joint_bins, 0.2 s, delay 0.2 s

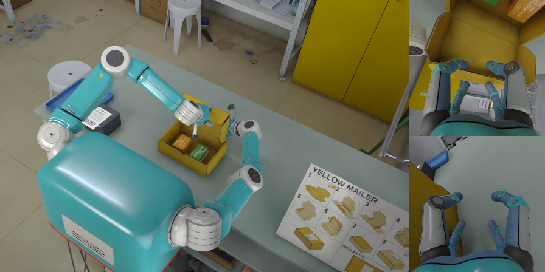R joints 70 16 -46 35 -62 59 -99, 632 17 853, 9 89 -44, 29 -45 -84, 70, tips 0 -41 123, 42 0 123, 0 42 123, -42 0 123. L joints 119 27 -93 101 -112 81 -99, 514 -2 1015, 73 8 -68, -65 41 -65, 47, tips 0 30 123, 30 0 123, 0 -30 123, -32 0 123. Torso joints 367. Base. Camera -456 -499 2072, 61 30 -73, 53 -85 9

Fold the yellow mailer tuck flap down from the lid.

128 128 128 129 128 128 128 140 128 128 128 128 128 128 128 128 128 128 128 128 122 134 138 121 144 122 122 108 128 129 128 130 128 128 128 127 128 127 128 129 128 128 128 128
